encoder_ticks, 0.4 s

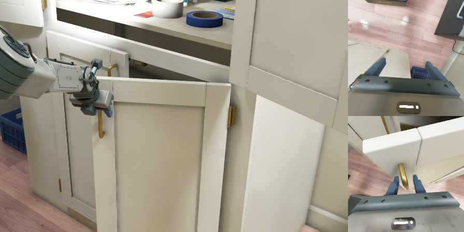R joints -34 60 110 44 -26 10, 426 -473 812, 65 16 -74, 24 -97 0, 38. L joints 21 0 76 0 -97 0, 599 240 737, 0 0 -100, 0 100 0, 110. Torso joints 798. Camera -563 -1242 1406, 79 42 -44, 48 -88 3
1663,2733,3300,2545,1757,2164,38,2291,2048,2907,2048,946,2048,110,798

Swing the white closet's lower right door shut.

1581,2786,3354,2333,1756,2391,38,2291,2049,2908,2048,946,2048,110,798
